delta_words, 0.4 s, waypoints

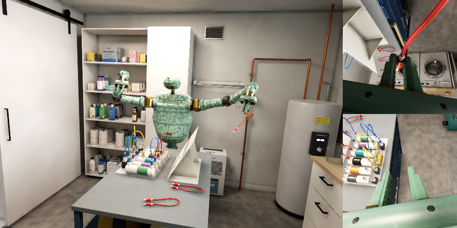R -429 156 1837, -2 67 -74, -100 -7 -4, 28. L 541 235 1568, -35 84 -42, 77 -1 -64, 13. Base. Camera 642, 1 17 98, 100 -4 0

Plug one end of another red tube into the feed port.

R right 3 up 1 tipaway 0 L right 3 down 2 near 1 tipaway 0 close 13
